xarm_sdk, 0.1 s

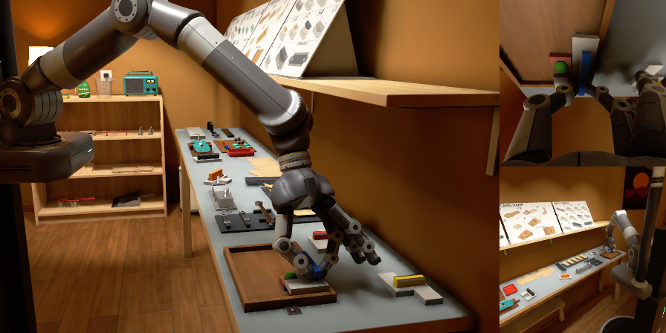R 706 -411 56, 17 -37 -91, 97 21 10, 5, tips 0 -17 175, 30 99 175, 0 12 177, -30 98 175. Base. Camera 552 -1150 419, 5 97 -24, 100 -5 1
arm.set_servo_cartesian([706.5, -410.6, 56.2, 174.1, 23.4, 99.9])
arm.set_gripper_position(30)
arm.move_thumb(0.0, -17.0, 174.9)
arm.move_index(30.3, 99.0, 174.9)
arm.move_middle(0.0, 11.6, 177.1)
arm.move_ring(-30.3, 98.4, 175.2)
base.move(0.0, 0.0, 0.0)

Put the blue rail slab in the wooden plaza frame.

arm.set_servo_cartesian([706.6, -410.7, 51.0, 174.0, 23.3, 99.9])
arm.set_gripper_position(0)
arm.move_thumb(0.0, 4.2, 164.8)
arm.move_index(30.3, 98.7, 175.1)
arm.move_middle(0.0, -20.5, 159.0)
arm.move_ring(-30.3, 98.6, 175.2)
